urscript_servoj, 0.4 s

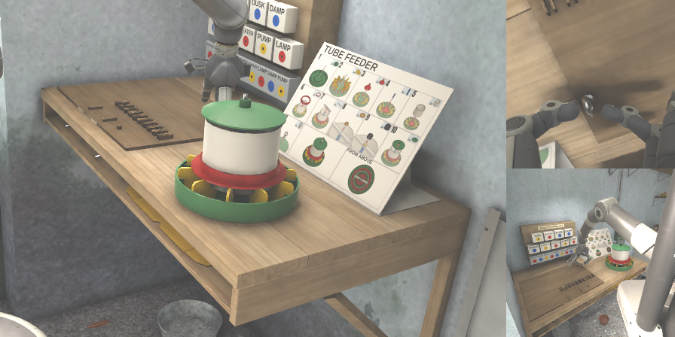R joints -41 57 -18 73 6 62 -100, 639 356 886, -1 5 -100, -18 98 5, 31, tips 0 -28 158, 30 121 160, 0 26 160, -30 125 157. Torso joints 801. Camera 703 -1223 1433, 2 92 -40, 100 2 10
servoj([-0.7109, 0.9912, -0.3061, 1.2670, 0.0961, 1.0815, -1.7394])
rq_move(204)
set_thumb([0.000, -0.028, 0.158])
set_index([0.030, 0.121, 0.160])
set_middle([0.000, 0.026, 0.160])
set_ring([-0.030, 0.125, 0.157])
set_torso([0.801])

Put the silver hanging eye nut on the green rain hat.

servoj([-0.7045, 1.0339, -0.2929, 1.2658, 0.1203, 1.0217, -1.7126])
rq_move(220)
set_thumb([0.000, -0.023, 0.157])
set_index([0.030, 0.124, 0.157])
set_middle([0.000, 0.021, 0.160])
